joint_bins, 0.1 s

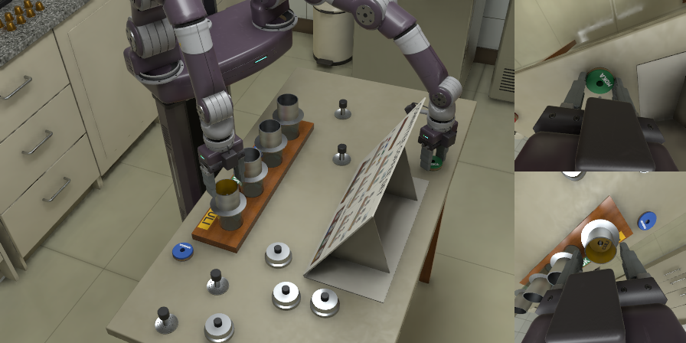R joints 6 22 30 105 0 22 -6, 402 -224 157, 0 0 -100, 0 -100 0, 70. L joints 16 74 14 49 0 44 -16, 564 333 19, -1 -1 -100, 0 -100 1, 50. Torso joints 828. Base. Camera 1329 -721 1137, -62 40 -67, 59 81 -7

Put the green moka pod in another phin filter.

128 128 128 128 128 128 128 190 128 127 128 128 128 128 128 120 128 128 128 128
